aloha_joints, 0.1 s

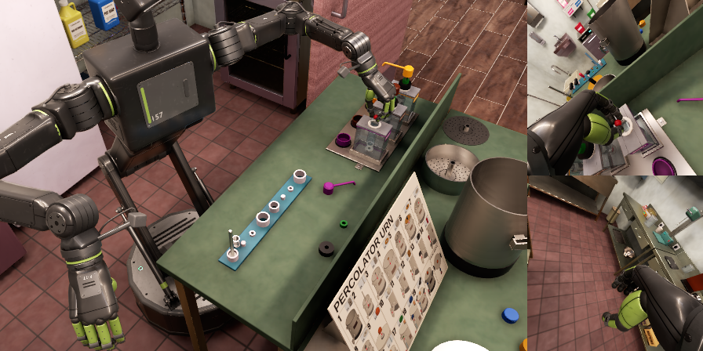R joints 107 67 -96 97 -112 75 -126, 541 -396 265, 1 0 -100, 93 -37 1, 50, tips 15 14 124, 21 79 125, 4 80 125, -12 80 122, -27 82 109. L joints 120 108 -114 111 70 -62 21, 375 536 167, 1 0 -100, -97 -24 -1, 8, tips 15 -36 124, 24 -59 125, 6 -59 125, -10 -43 56, -22 -42 51. Torso joints 395. Base. Camera 1016 -423 1066, -54 43 -73, 63 78 -1
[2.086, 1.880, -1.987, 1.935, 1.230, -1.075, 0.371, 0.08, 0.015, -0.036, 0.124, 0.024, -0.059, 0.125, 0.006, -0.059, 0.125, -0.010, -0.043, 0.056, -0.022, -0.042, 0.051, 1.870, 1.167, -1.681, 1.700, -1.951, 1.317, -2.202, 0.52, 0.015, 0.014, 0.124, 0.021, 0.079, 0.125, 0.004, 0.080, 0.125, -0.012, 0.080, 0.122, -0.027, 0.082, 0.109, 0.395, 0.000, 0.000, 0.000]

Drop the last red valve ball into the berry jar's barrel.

[2.085, 1.880, -1.989, 1.935, 1.229, -1.073, 0.372, 0.07, 0.015, -0.035, 0.125, 0.024, -0.060, 0.125, 0.006, -0.059, 0.125, -0.010, -0.044, 0.056, -0.022, -0.042, 0.051, 1.870, 1.167, -1.681, 1.700, -1.951, 1.318, -2.201, 0.53, 0.015, 0.015, 0.124, 0.021, 0.080, 0.125, 0.004, 0.079, 0.125, -0.012, 0.081, 0.122, -0.027, 0.082, 0.109, 0.395, 0.000, 0.000, 0.000]
